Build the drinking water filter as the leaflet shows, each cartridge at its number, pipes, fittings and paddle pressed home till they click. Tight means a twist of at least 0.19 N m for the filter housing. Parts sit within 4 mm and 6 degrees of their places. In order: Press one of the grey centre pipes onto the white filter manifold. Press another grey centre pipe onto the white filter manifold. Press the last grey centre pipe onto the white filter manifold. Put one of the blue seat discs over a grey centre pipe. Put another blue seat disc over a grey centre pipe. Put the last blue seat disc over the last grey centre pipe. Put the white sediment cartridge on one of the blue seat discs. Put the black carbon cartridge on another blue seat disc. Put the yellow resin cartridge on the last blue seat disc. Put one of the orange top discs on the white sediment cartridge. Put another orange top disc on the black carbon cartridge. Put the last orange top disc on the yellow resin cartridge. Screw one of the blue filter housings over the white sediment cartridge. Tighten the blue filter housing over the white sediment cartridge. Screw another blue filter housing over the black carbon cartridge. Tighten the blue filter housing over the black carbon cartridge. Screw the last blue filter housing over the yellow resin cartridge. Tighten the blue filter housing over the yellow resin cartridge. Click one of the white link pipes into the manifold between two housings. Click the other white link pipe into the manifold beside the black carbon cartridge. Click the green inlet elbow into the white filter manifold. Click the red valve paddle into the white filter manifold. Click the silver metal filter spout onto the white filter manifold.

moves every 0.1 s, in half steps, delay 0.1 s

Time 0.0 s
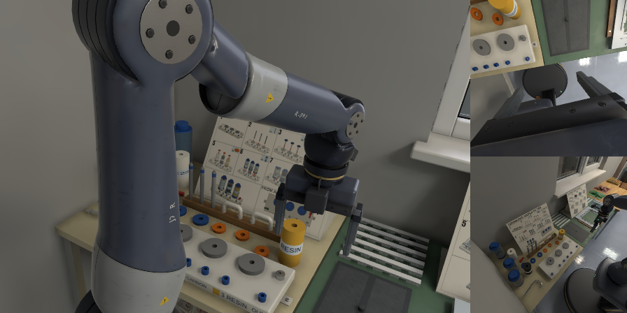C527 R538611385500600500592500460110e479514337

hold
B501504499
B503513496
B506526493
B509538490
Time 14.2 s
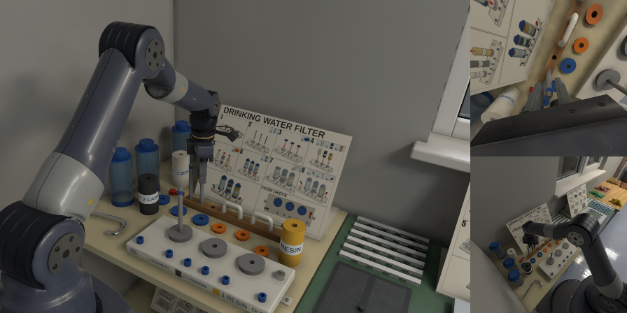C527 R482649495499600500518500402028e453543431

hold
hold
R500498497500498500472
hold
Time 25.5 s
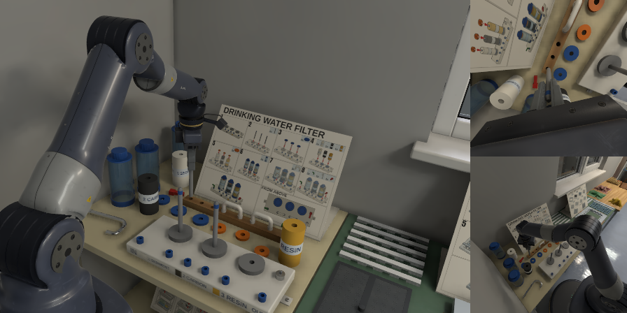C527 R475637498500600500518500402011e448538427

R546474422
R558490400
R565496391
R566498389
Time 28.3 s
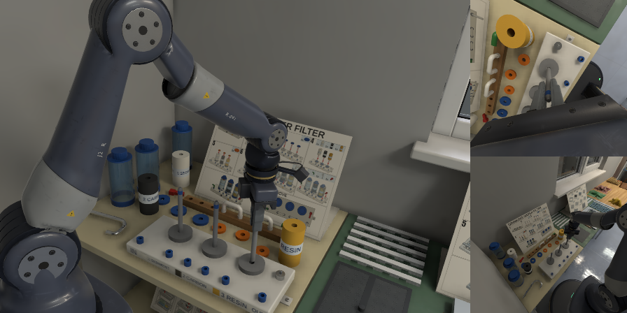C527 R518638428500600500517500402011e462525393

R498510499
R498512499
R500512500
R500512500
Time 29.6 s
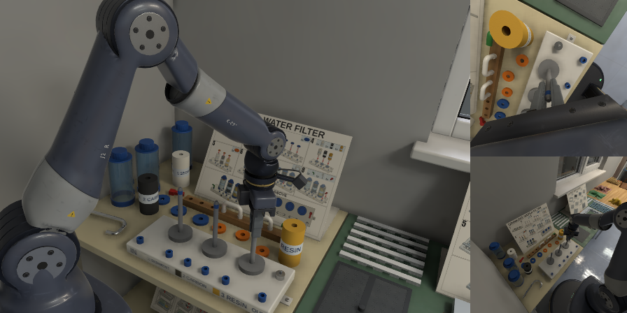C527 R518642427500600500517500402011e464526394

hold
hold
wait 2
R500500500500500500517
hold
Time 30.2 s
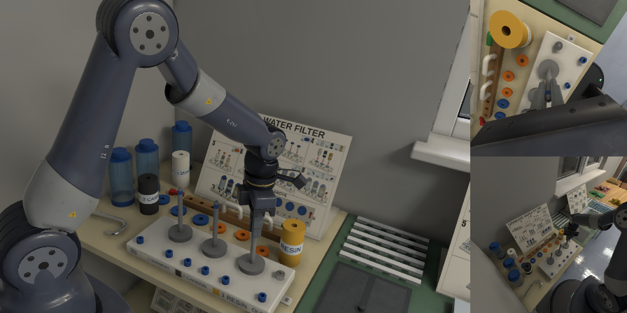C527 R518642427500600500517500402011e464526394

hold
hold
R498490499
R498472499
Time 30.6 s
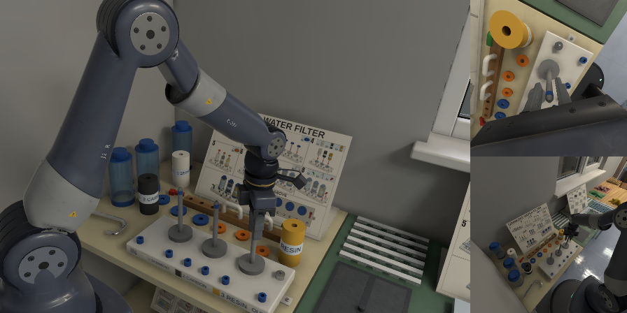C527 R518642428500600500517500402028e464526394

R498450499
R497426500
R490424510500496503530
R473450532498486509500
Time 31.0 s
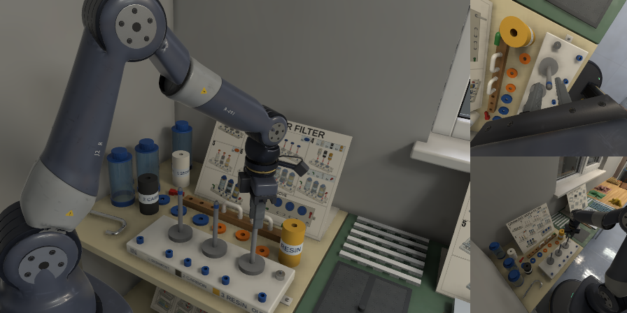C527 R517629428500600500518500402028e457522390

R452478559496476515500
R432494581494468518500
R419498594492462519500
R412498599491460521500
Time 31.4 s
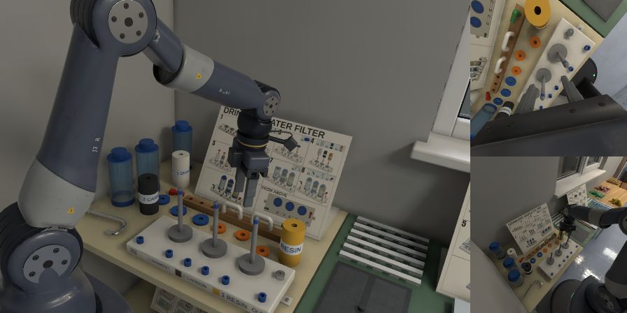C527 R505624442490599495537500407058e456524398

R412498599490460523500
R414500600488458521500
R415510599488458519500
R419528594486462517500
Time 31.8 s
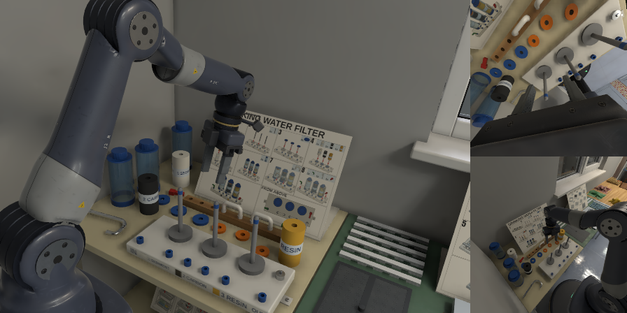C527 R488624462479596484561500421058e455529410

R421552591485464516500
R430574583485466513500
R443590567487470510500
R460602548492478507500
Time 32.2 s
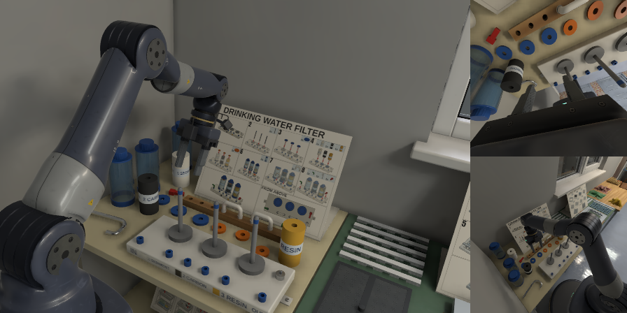C527 R470637484476590464582500443058e453550437

R476604527496488505500
R491604511
R499592502
R502564497
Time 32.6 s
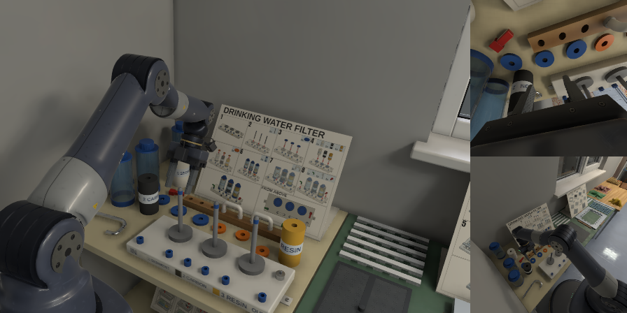C527 R465657489476588459587500450058e453562445

R502534497
R501514498
hold
hold
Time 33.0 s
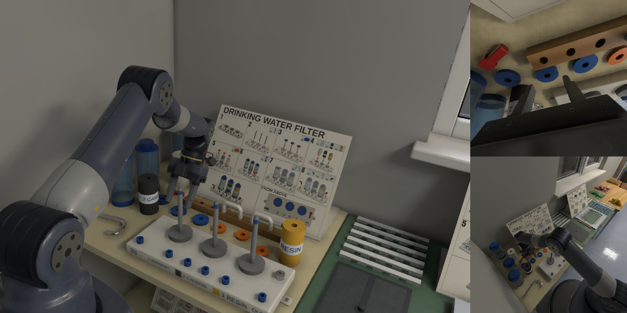C527 R465667489476588459587500450058e454567447

hold
hold
hold
R501498496
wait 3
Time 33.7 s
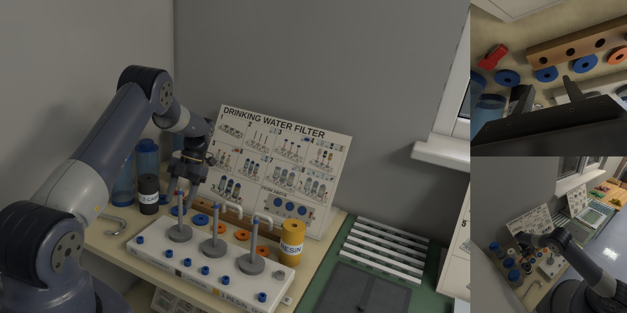C527 R465667489476588459587500450058e455566447

R501508496
R499518494
R499524494
R500522497
R500512497
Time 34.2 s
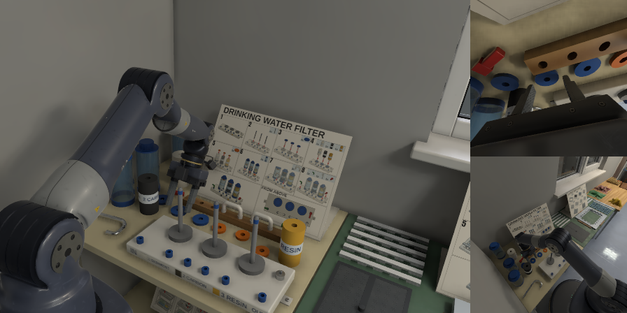C527 R465671488476588459587500450058e455569448

R500504497
hold
R501498498500500500460
R501498498500500500460
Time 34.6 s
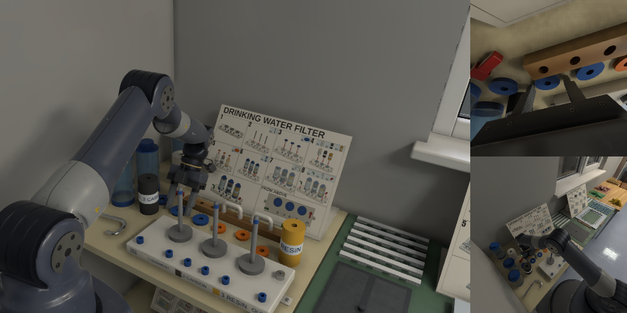C527 R465672488476588459587500450058e455569448

R501498498500500500460
R500498497500500500460
R498498499500500500490
R498498499500500500490
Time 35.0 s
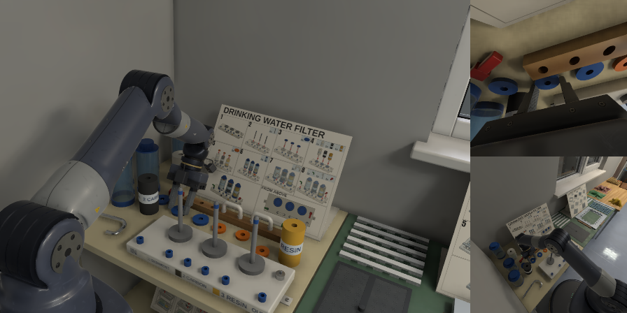C527 R465672488476588459587500450043e455569448

R501500498500500500490
hold
R501498498
hold
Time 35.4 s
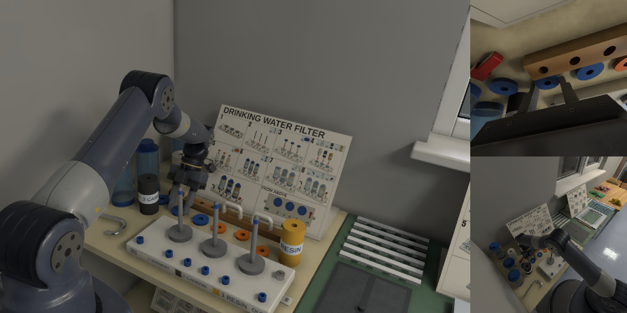C527 R465672488476588459587500450043e455569448

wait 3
R500482497
R500460497
R501426498
R500400497
R500384497
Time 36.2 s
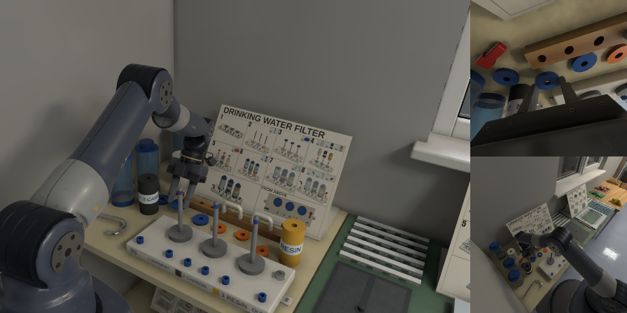C527 R465664488476588459587500450043e454564446

R501382493
R505380474
R509386446
R515406413
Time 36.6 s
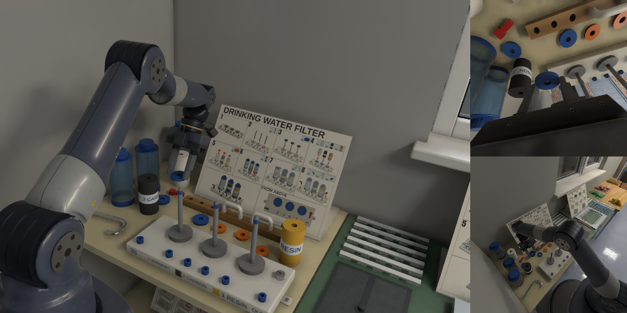C527 R466635484476588460587500450043e451546434

R516434388
R518464380
R518488387
R513508419
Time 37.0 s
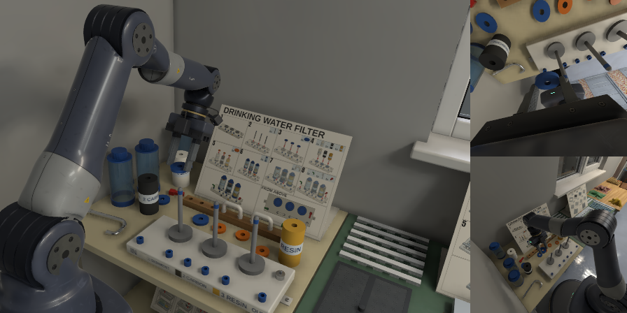C527 R470623461476588460587500450043e450530416

R509518453
R503514480
R501504493
hold
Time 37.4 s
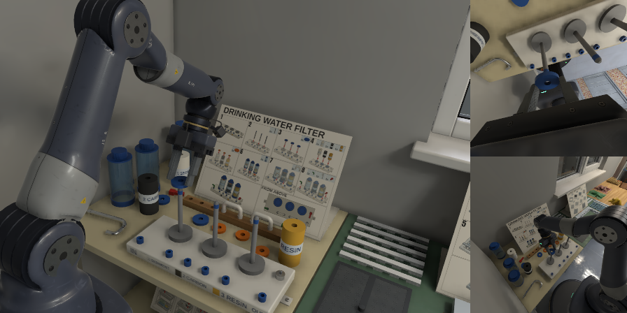C527 R471626453476588459587500450043e450529413

hold
R498510496
R498524493
R499542494
R500556497
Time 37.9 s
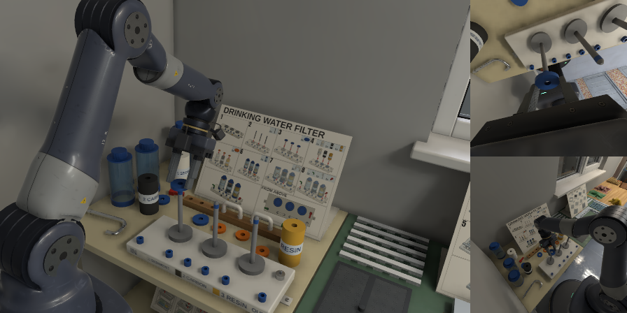C527 R471629452476588459587500450043e451530415

R500570500501500498500
R500578500
R500582500
R500580500
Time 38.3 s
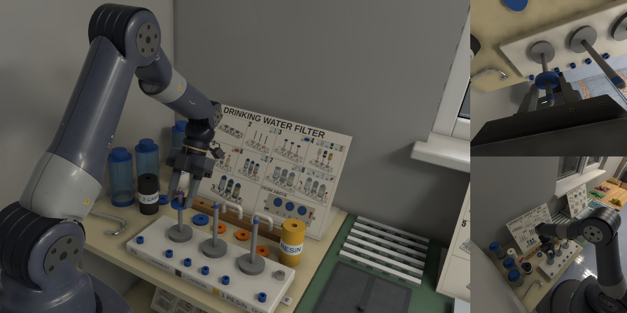C527 R471645452477588459587500450043e455537423

R500570497
R500556497
R501536498
R500520500
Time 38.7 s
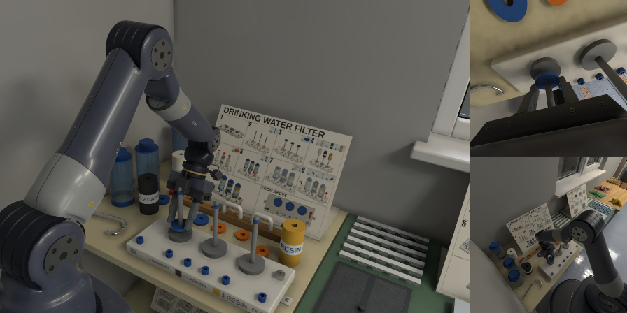C527 R471659452477588459587500450043e457542428

R498508499
hold
hold
R501498498502500501514
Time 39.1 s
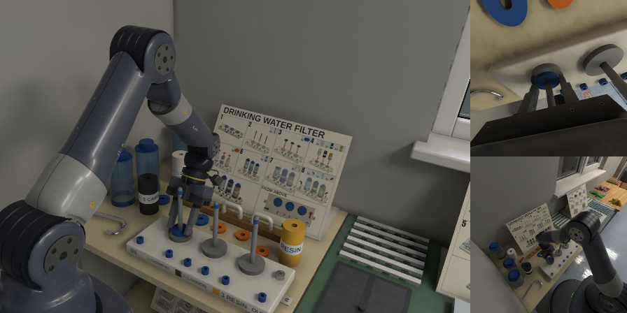C527 R471661452477588459587500450043e458544429

hold
R500500497500500500500
hold
R500496500
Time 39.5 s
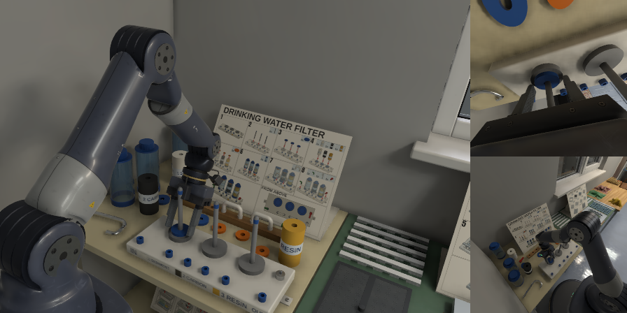C527 R471662452477588460587500450057e458544429

R503482502500498500500
R507472511500496500500
R517478534500486500500
R527492559500476500500
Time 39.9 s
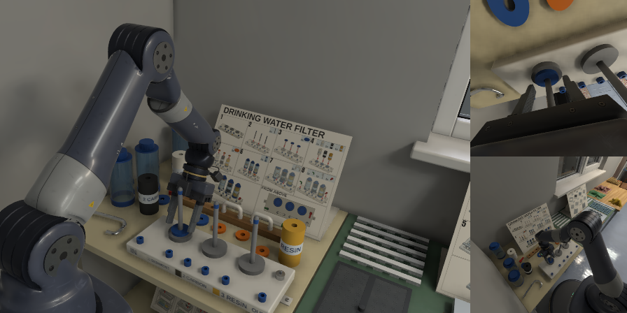C527 R472658454478588459588500452057e457544429

R537500582500470500500
R544502596500466500500
R539512584500468500500
R527526559500476500500
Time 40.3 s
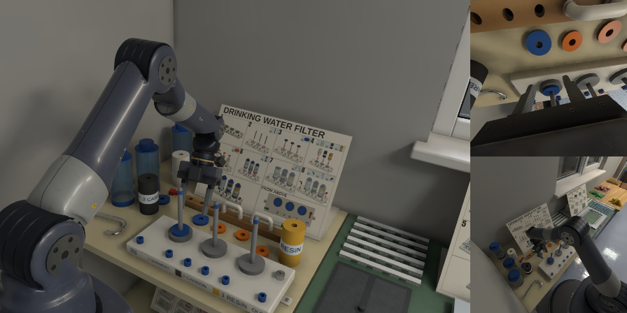C527 R480658473488588455597500474057e458556439

R515540530500488500500
R505546509501494498500
R500530500
R500510500
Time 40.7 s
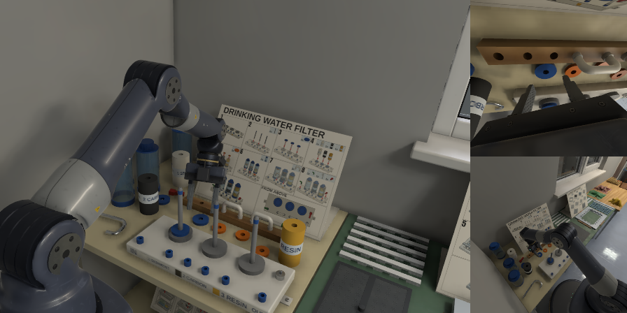C527 R483666479492588454599500483057e459564444

hold
hold
R499508494
R499518494
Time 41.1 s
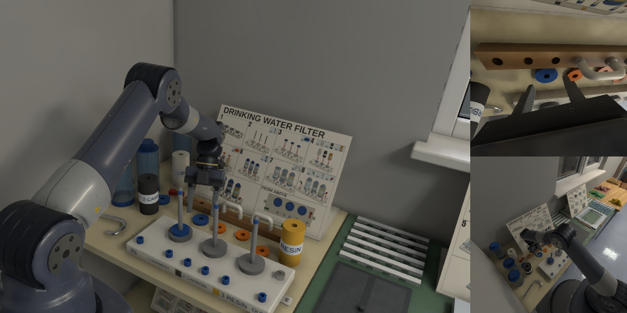C527 R483667479492588454599500483057e459564444

R499524494
R500522497
R500514497
hold
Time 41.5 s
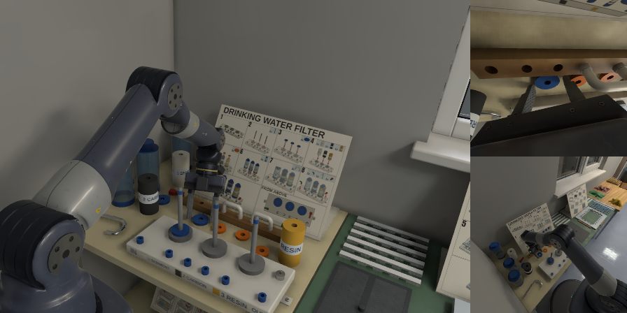C527 R483672478492588454599500483057e460567445

hold
R501498498500500500460
R501498498500500500460
R500498497500500500460
R498498499500500500460
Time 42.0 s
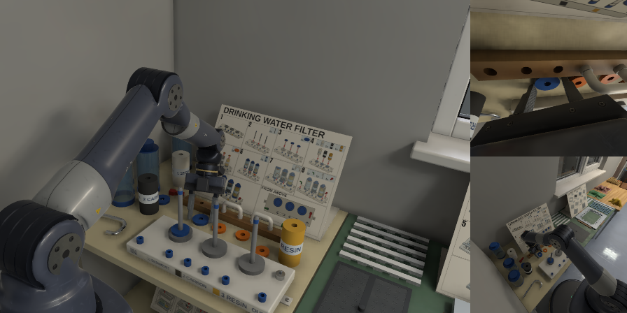C527 R483672478492588454599500483047e460567445

R500498500500500500490
R501498498500500500490
R500498497500500500490
hold
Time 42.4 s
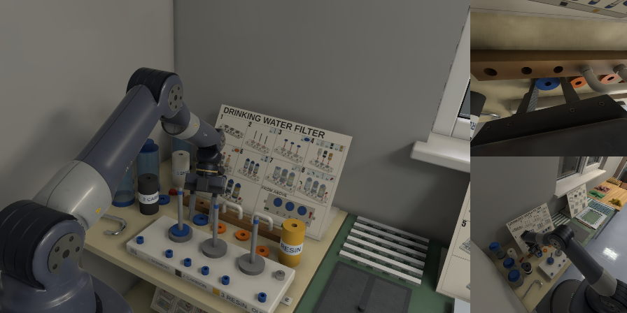C527 R483672478492588453599500483046e460567445

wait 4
R501486498
R501468498
R500438497
R500416497
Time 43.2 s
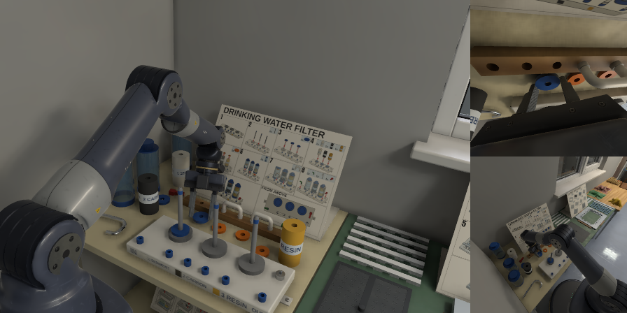C527 R483668478492588453599500483046e459563443

R500398497
R501394496
R504390482
R511392463
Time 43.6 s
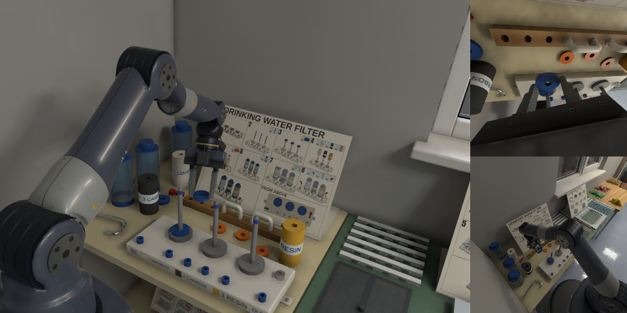C527 R483649478492588454599500483046e457554438

R518406438
R524420414
R530442397
R532464391
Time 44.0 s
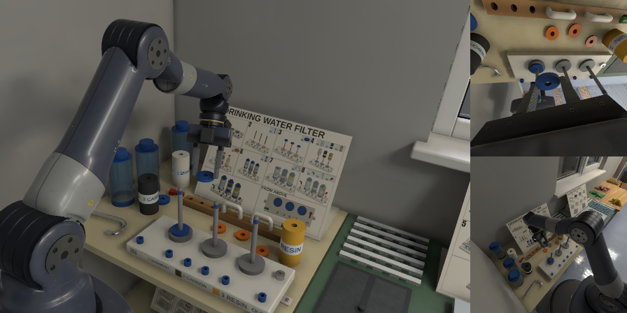C527 R487626463492588454599500483046e455536421

R531484395
R527496407500500500500
R519510434
R511516463
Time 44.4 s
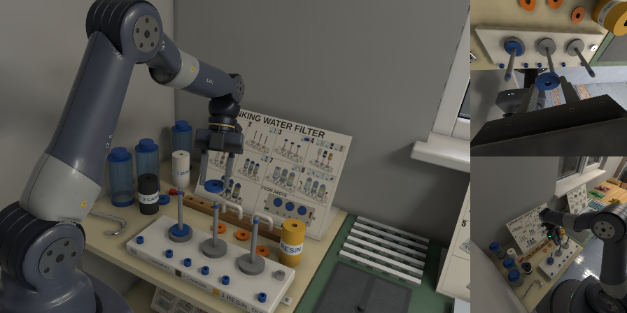C527 R494624442492589454598500483046e455529409

R504512485
hold
hold
hold
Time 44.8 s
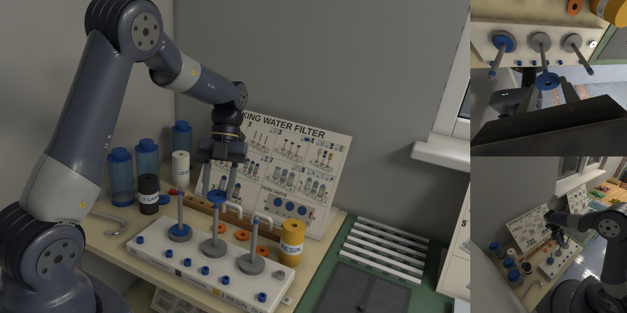C527 R495626439492588454599500483046e456529409

hold
hold
R498500499
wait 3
R500510497
R500524497
R498542499
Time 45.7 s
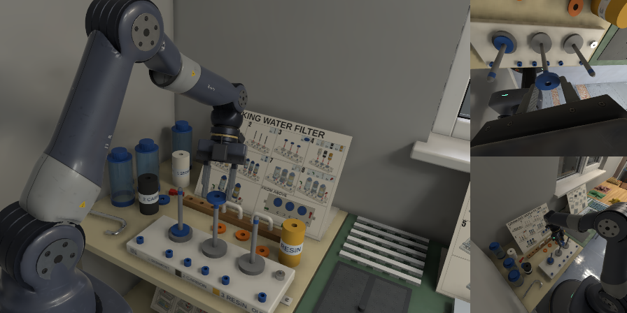C527 R494628439492588454599500483046e456529409

R498556499
R498570499
R500578500
R500580500
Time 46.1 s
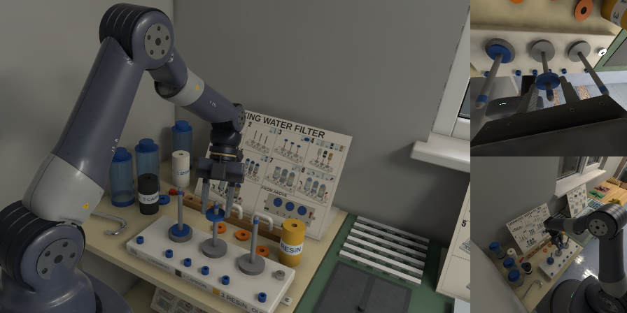C527 R494643439492588453599500483046e461535416

R501580498
R500570497
R498556499
R498536499
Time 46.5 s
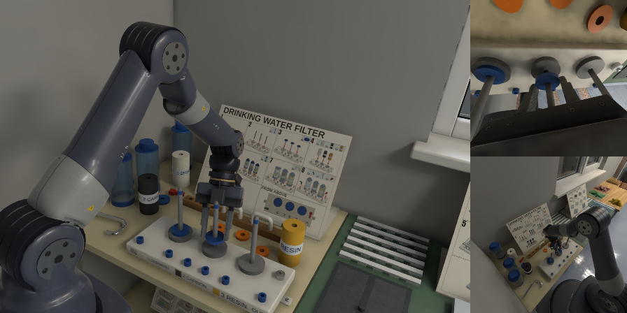C527 R494659439492588454599500483046e465542422

R500522500
hold
hold
R500498497502500501500
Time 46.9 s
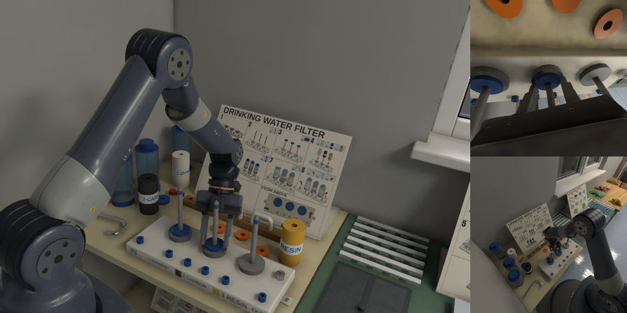C527 R494662439492588454599500483046e466544424

hold
hold
R500500500500500500512
hold
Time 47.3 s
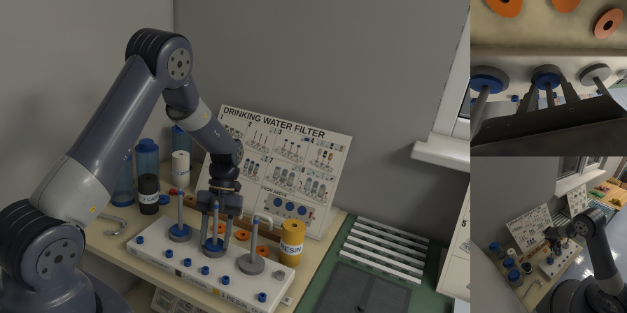C527 R494662439491588454599501483047e467544423

hold
hold
R500494497
R498470499
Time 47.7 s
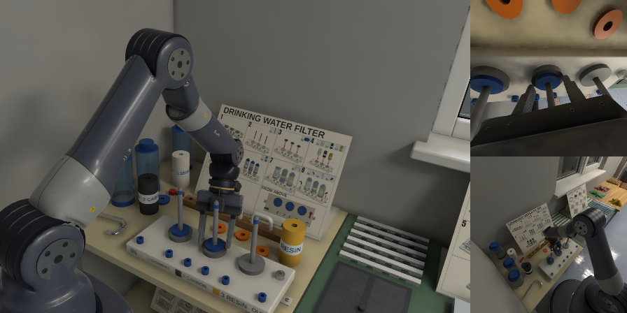C527 R494661439491588454599501483058e466544423

R497446508501498498516
R488448531504494498500
R480462558506492499500
R471470586508486499500
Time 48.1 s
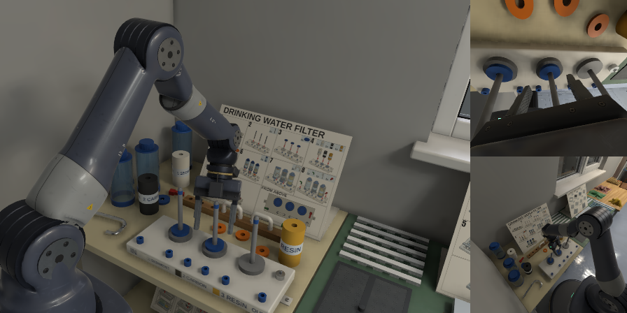C527 R493652444493589456599500486074e463539421

R463470608513482500500
R448472612517476501500
R433472608520472500500
R418472598524468501500
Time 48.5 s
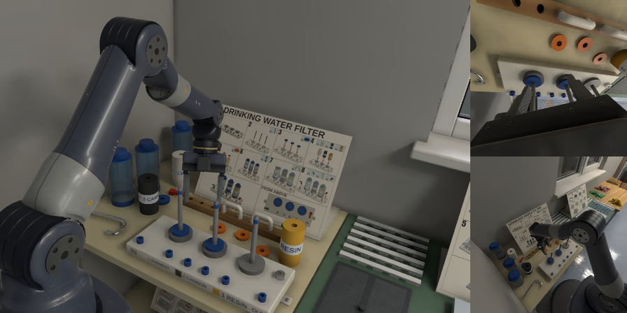C527 R481645470501594466600500504074e452540427

R407474587528464504500
R394476574531458506500
R388478559529456508500
R394480541528460509500
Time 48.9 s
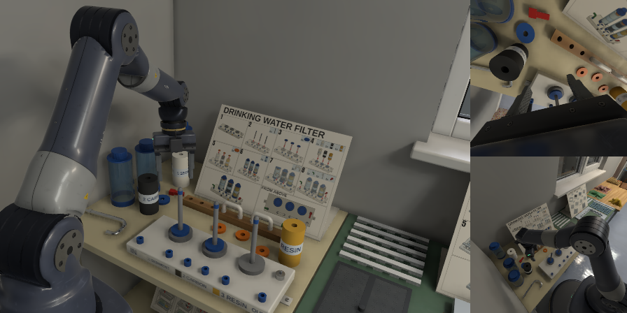C527 R458640487505599487594500534074e439534426

R411488527523468510500
R440510514514478508500
R469528507508488506500
R492522501
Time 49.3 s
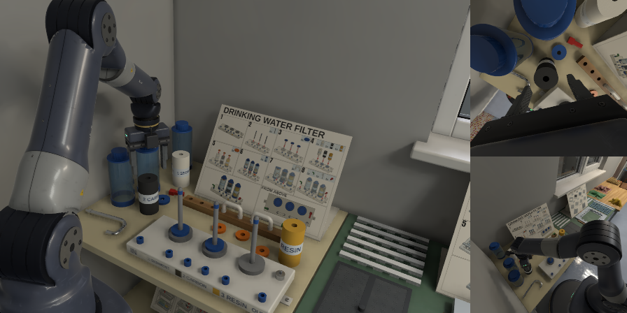C527 R444642492500600499587500550074e434533424

R498508496
R500500497
hold
R501500498
R501510496
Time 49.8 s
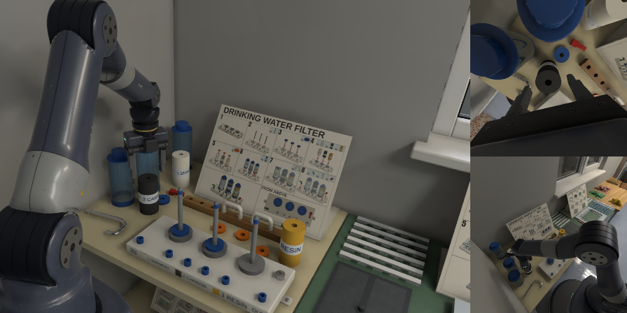C527 R444643492500600500587500550074e434533425

R501524493
R499542494
R500554497
R500548497
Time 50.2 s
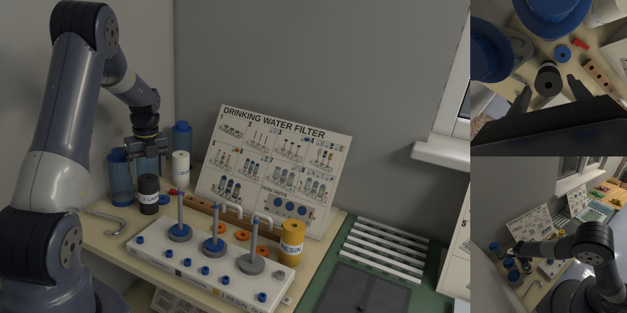C527 R444648491500600500587500550074e434535427

R500530497
R500514497
hold
hold
